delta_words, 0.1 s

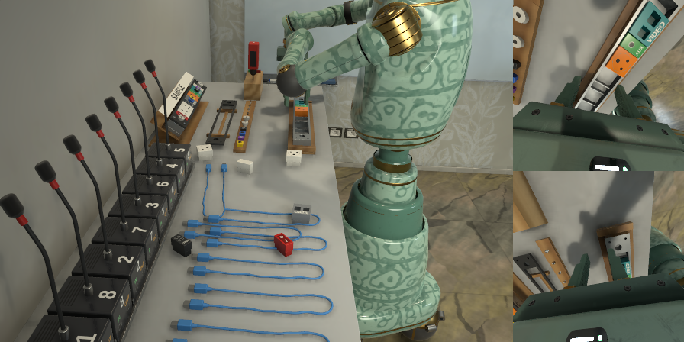R 139 555 1822, 0 100 0, 100 0 -8, 34. L 148 576 1617, 0 100 1, 97 0 25, 63. Base. Camera 1474, 1 47 88, 100 -1 0

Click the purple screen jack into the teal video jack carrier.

R left 28 up 1 near 54 tipaway 0 L left 11 up 9 near 49 ccw 21 B500500500
